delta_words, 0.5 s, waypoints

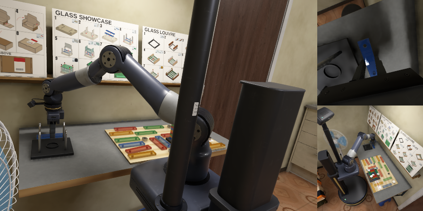R -431 441 917, -4 100 6, -47 -8 88, 29. Base. Camera 463, 3 26 97, 99 -14 0

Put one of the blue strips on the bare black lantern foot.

R right 11 up 93 near 21 tipaway 0 close 11 B500500500
